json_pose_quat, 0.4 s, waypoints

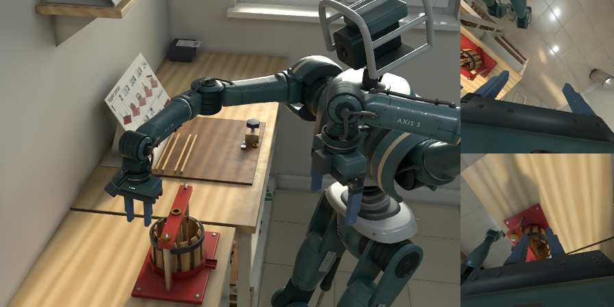R 612 -80 240, 2 -1 -100, 71 -71 2, 36. L 335 319 479, 0 0 -100, 0 100 0, 110. Base. Camera 911 1092 1158, -36 -77 -52, -91 41 1
{"right": {"position": [0.612, -0.080, 0.240], "rotation": [0.007, 0.924, 0.382, 0.010], "gripper": 0.036}, "left": {"position": [0.335, 0.319, 0.479], "rotation": [0.001, 0.000, -1.000, 0.000], "gripper": 0.110}, "base": [0.000, 0.000, 0.000]}

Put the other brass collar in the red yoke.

{"right": {"position": [0.611, -0.080, 0.240], "rotation": [0.004, 0.925, 0.380, 0.004]}, "left": {"position": [0.334, 0.319, 0.479], "rotation": [0.000, 0.000, -1.000, 0.000]}, "base": [0.023, 0.025, -0.065]}
